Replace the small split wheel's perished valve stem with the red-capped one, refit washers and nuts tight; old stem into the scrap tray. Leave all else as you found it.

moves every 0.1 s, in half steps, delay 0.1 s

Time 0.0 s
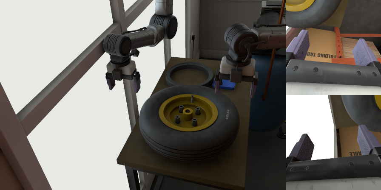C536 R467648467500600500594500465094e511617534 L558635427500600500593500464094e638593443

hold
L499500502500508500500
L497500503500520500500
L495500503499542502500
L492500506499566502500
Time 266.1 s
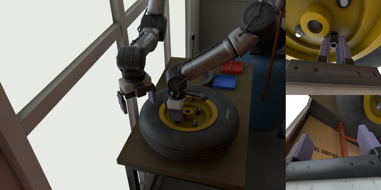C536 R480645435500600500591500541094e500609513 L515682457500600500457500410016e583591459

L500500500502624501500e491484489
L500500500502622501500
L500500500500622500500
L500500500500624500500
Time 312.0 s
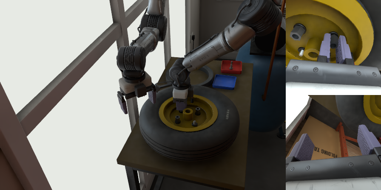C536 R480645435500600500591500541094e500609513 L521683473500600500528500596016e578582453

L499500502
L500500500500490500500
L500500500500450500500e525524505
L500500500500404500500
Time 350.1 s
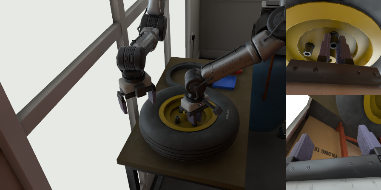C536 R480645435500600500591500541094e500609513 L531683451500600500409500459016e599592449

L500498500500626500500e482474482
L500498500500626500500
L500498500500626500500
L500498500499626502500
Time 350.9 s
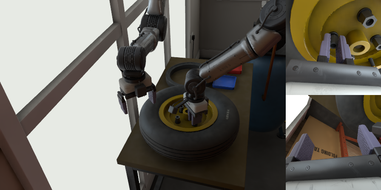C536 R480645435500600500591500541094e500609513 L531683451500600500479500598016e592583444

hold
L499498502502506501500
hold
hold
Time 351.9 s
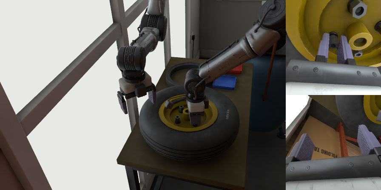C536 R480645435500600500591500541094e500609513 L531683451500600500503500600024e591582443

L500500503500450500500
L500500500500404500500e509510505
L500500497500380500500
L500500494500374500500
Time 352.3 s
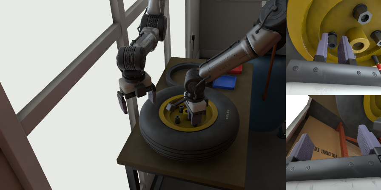C536 R480645435500600500591500541094e500609513 L531683451500600500470500595024e592583444

L500502497500372500500
L503502497501374498500
L501500498500374500500e515518510
L501500498500374500500
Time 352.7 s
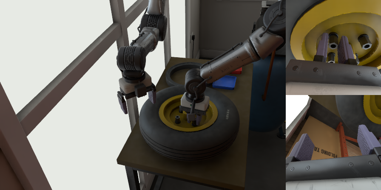C536 R480645435500600500591500541094e500609513 L531683451500600500407500536024e596588446

L503500500500374500500
L504500501500374500500
L503500503500374500500
L502500501500374500500e513522519
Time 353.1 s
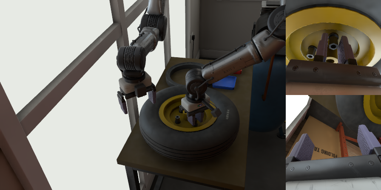C536 R480645435500600500591500541094e500609513 L531683450500600500414500450024e600592449

L500500503500374500500
L497500503500374500500
L497502503501374498500
L497500500500374500500e505522528
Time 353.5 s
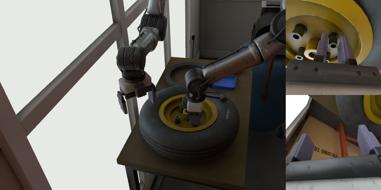C536 R480645435500600500591500541094e500609513 L531683451500600500486500401024e603597454

L496500499500374500500
L497500497500374500500
L498502499500374500500
L501500498500374500500e505520531
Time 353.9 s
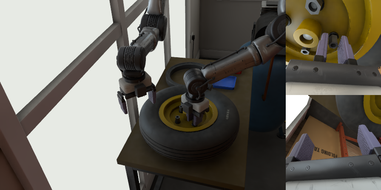C536 R480645435500600500591500541094e500609513 L531683451500600500568500427024e604602461

L503500497500374500500
L503498497500374500500
L502500501500374500500
L503500503498374499500e499518538
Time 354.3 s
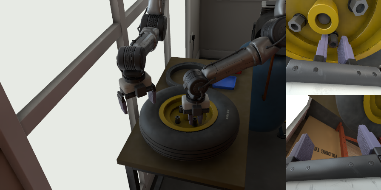C536 R480645435500600500591500541094e500609513 L531683450500600500600500508024e605606468

L502502501498374499500
L499500502500374500500
L499500504500374500500
L499500504500382500476e486510541
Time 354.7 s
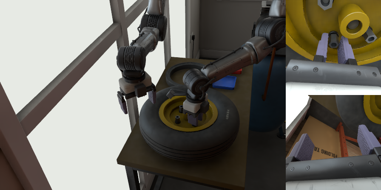C536 R480645435500600500591500541094e500609513 L531683450500600500556500583024e604610477

L499500502498424499500
L497500500500470500500
hold
hold
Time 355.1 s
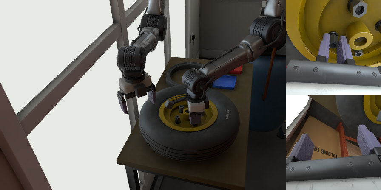C536 R480645435500600500591500541094e500609513 L531683451500600500503500600017e602611483

hold
L499500502500510500500
L499500502500550500500
L499500502500596500500
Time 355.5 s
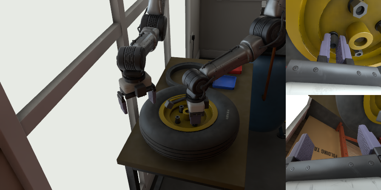C536 R480645435500600500591500541094e500609513 L531683451500600500505500600016e602611482

L499500502500620500500e515490455
L499500502500626500500
L499500502500626500500
L500500503502626501500
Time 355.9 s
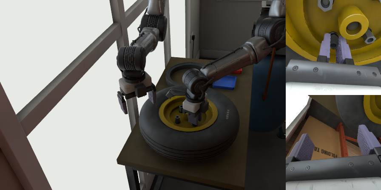C536 R480645435500600500591500541094e500609513 L531683451500600500572500569016e604609474

L500500503502626501500e505480454
L500500503500628500500
L500500503500626500500
L500500503500626500500
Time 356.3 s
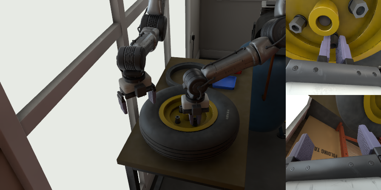C536 R480645435500600500591500541094e500609513 L531683451500600500599500486016e605605466

L500500503500626500500e496476462
L500500503500626500500
L502500504500626500500
L503500503500626500500
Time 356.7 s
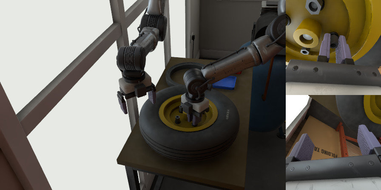C536 R480645435500600500591500541094e500609513 L531683451500600500551500414016e604601458

L502500501500626500500
L502500501500626500500e486472470
L502500501500626500500
L502500501500626500500
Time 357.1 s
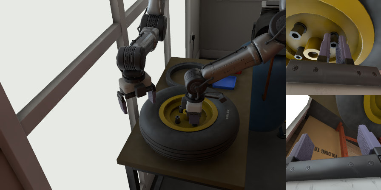C536 R480645435500600500591500541094e500609513 L531683451500600500465500406016e602596453

L502500501500626500500
L502500501500626500500
L502500501500628500500e480474480
L500500500500628500500
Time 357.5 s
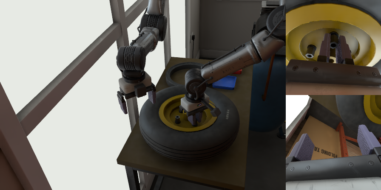C536 R480645435500600500591500541094e500609513 L531683451500600500405500469016e599591449

L500500500500626500500
L500500500500626500500
L500500500500626500500
L499500502500626500500e481478489
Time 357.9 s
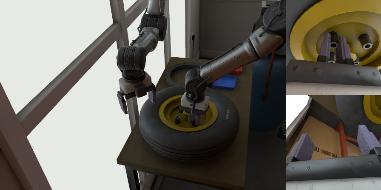C536 R480645435500600500591500541094e500609513 L531683451500600500417500555016e595586445

L499500502500626500500
L499500502500618500500
L499500502500576500500
L499500502500532500500
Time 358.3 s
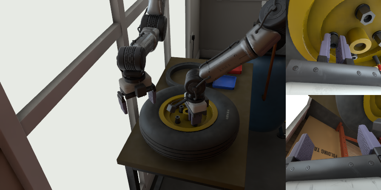C536 R480645435500600500591500541094e500609513 L531683451500600500489500599016e592583443

hold
hold
hold
L499500502500498500510
L499500502500498500508
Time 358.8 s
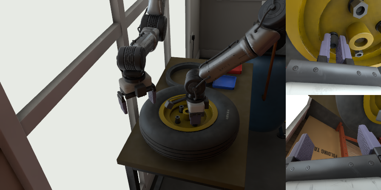C536 R480645435500600500591500541094e500609513 L531683451500600500503500600016e591582443

hold
hold
hold
L500500500
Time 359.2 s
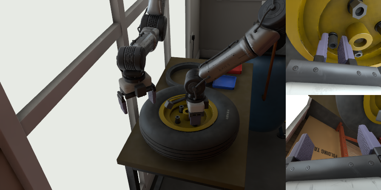C536 R480645435500600500591500541094e500609513 L531683451500600500503500600024e591582443

L500500500500492500500
L500500500500452500500e503502503
L500500500500406500500
L498500499500380500500
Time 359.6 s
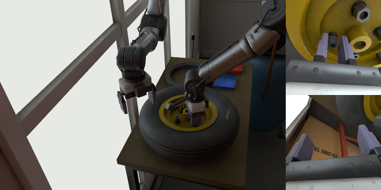C536 R480645435500600500591500541094e500609513 L531683451500600500481500598024e591582444

L500500497500374500500
L500500497500374500500e516518509
L501500496500374500500
L500500497500372500500
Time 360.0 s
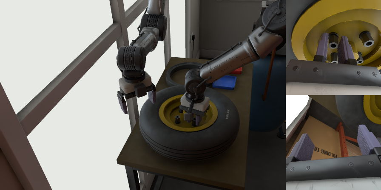C536 R480645435500600500591500541094e500609513 L531683451500600500412500547024e595586445

L501502498500372500500
L504502501500374500500e517520511
L504500501500374500500
L502498501500374500500
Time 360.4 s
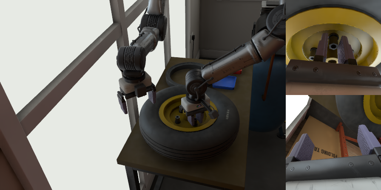C536 R480645435500600500591500541094e500609513 L531683451500600500408500460024e599591448

L500500503500374500500
L500502503501374498500
L500502503501374498500e509522523
L499500502500374500500
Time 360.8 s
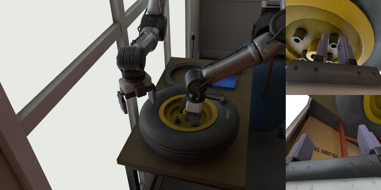C536 R480645435500600500591500541094e500609513 L531683451500600501475501403024e602596453

L497500500498374499500
L496500499500374500500
L496500499500374500500
L500500497500374500500e504520529
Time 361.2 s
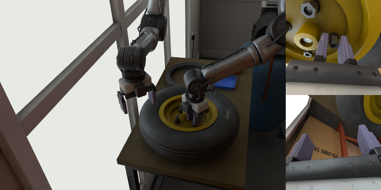C536 R480645435500600500591500541094e500609513 L531683451500600500559500420024e604600459

L501500498500374500500
L501500498500374500500
L501500498500374500500
L503500500498374499500e501518535
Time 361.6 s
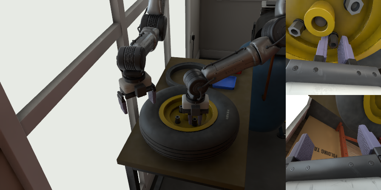C536 R480645435500600500591500541094e500609513 L531683450500600501600500497024e605605466

L503500500498374499500
L502500501500374500500
L499502504500374500500
L499502504500374500500e489512543
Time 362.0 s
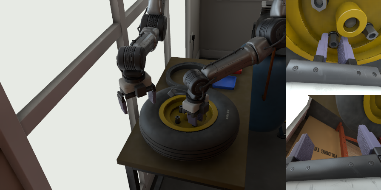C536 R480645435500600500591500541094e500609513 L531683451500600501565500576024e604609474

L497500503498382499476
L499500502498424499500
L497500503500470500500
hold
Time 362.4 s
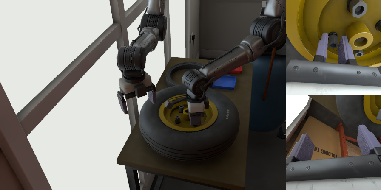C536 R480645435500600500591500541094e500609513 L531683451500600500503500600024e602611482

L498500499
hold
L499500502500508500500
L499500502500550500500
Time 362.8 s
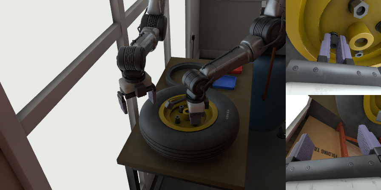C536 R480645435500600500591500541094e500609513 L531683451500600500503500600016e602611482

L499500502500596500500e512492461
L499500502500622500500
L499500502500626500500
L499500502500626500500
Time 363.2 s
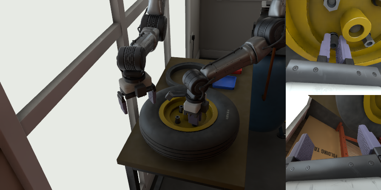C536 R480645435500600500591500541094e500609513 L531683451500600500564500577016e604609476

L500500503500626500500e506482456
L500500503500626500500
L500500503500626500500
L500500503500626500500
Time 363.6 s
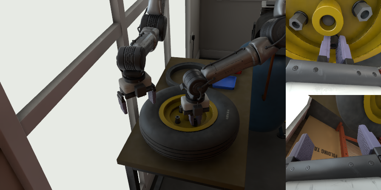C536 R480645435500600500591500541094e500609513 L531683451500600500600500497016e604606467

L500500503500626500500e497478461
L502500504500626500500
L502500504500626500500
L502500504500626500500
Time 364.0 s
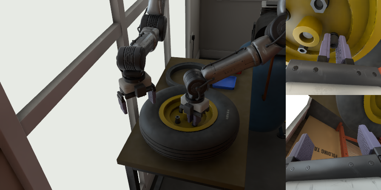C536 R479645435500600500591500541094e500609513 L531683451500600500561500420016e604602460

L503500503500626500500e490474468
L503500503500626500500
L503500503500626500500
L502500501500626500500
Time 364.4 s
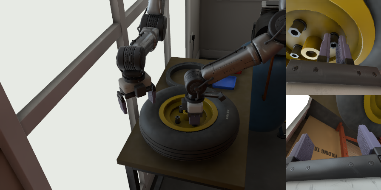C536 R479645435500600500591500541094e500609513 L531683451500600500476500403016e602597454

L502500501500626500500
L502500501500628500500e484474476
L502500501500628500500
L502500501500626500500
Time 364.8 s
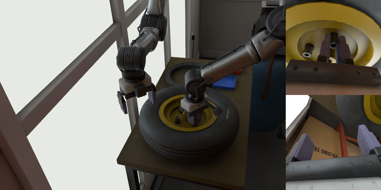C536 R480645435500600500591500541094e500609513 L531684451500600500409500459016e599592449

L500500500500626500500
L500500500500626500500
L500500500500626500500e480474486
L500500500500626500500
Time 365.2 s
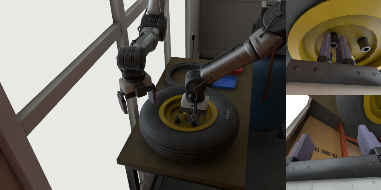C536 R480645435500600500591500541094e500609513 L531684451500600500411500545016e596588446

L499500502500628500500
L499500502500628500500
L499500502500618500500
L499500502500576500500
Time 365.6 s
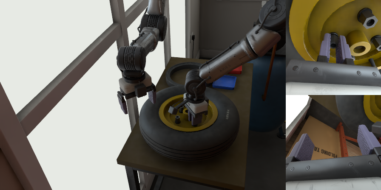C536 R480645435500600500591500541094e500609513 L531684451500600500480500598016e592583444

L499500502500532500500
hold
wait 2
L497500503500498500510
L497500503500498500508
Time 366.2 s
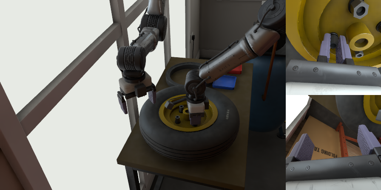C536 R480645435500600500591500541094e500609513 L531684451500600500503500600016e591582444

hold
hold
L500500500500492500500
L500500500500454500500e503500500
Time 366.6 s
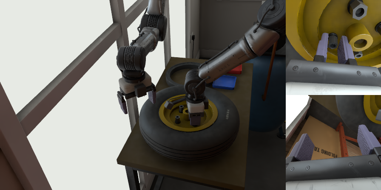C536 R480645435500600500591500541094e500609513 L531684451500600500503500600024e591582444

L500500500500412500500
L501500498500388500500
L500500497500382500500
L500500497500382500500e513516509
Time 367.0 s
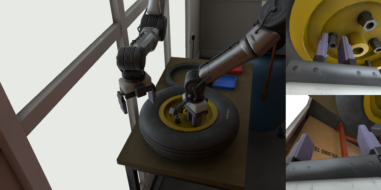C536 R480645435500600500591500541094e500609513 L531684451500600500453500588024e592584444

L500500497500382500500
L500500497500382500500
L500500497500382500500
L504500498500382500500e516518509
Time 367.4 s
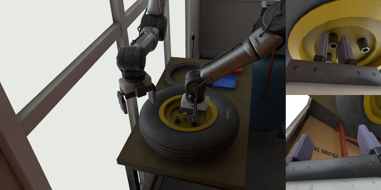C536 R480645435500600500591500541094e500609513 L531683451500600500403500524024e596588447

L504500498500382500500
L503502503500382500500
L502500504500382500500
L502500504500382500500
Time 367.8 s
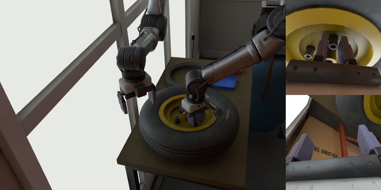C536 R480645435500600500591500541094e500609513 L531683450500600500417500444024e599592449

L499500502500382500500e510520519
L499502502500382500500
L496500502500382500500
L499500502500382500500
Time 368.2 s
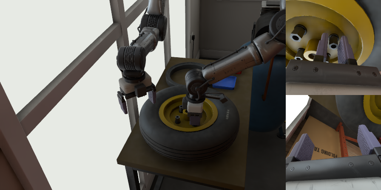C536 R480645435500600500591500541094e500609513 L531683451500600500486500401024e602597453

L497500500500382500500e505518525
L498500499500382500500
L498500499500390500476
L502502501500430500500
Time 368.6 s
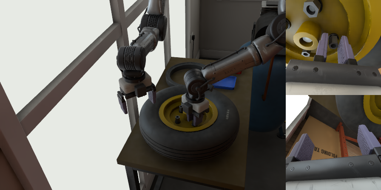C536 R480645435500600500591500541094e500609513 L531683451500600500565500424024e604601459

L502500501500472500500
hold
hold
hold
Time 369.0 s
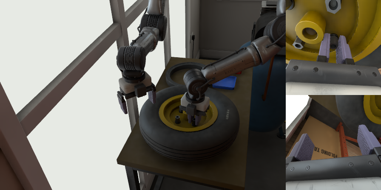C536 R480645435500600500591500541094e500609513 L531684451500600500585500448016e604603462

L500500500500508500500
L500500500500550500500
L500500500500594500500
L500500500500618500500e490476465
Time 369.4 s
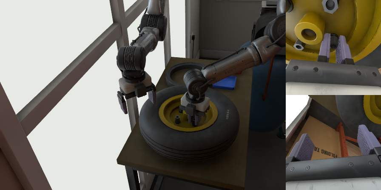C536 R480645435500600500591500541094e500609513 L531684451500600500578500437016e604602461

L497500500500624500500
L499500502500624500500
L499500502500624500500
L499500502500624500500
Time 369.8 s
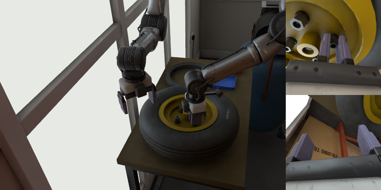C536 R480645435500600500591500541094e500609513 L531684451500600500503500400016e602597455

L497500503500624500500e482474474
L497500503500624500500
L497500503500626500500
L499500504500626500500
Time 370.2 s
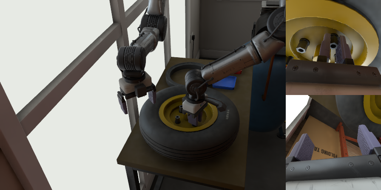C536 R480645435500600500591500541094e500609513 L531684451500600500425500434016e599593450

L499500504500624500500
L499500504500624500500e482476484
L499500504500620500500
L499500504500598500500
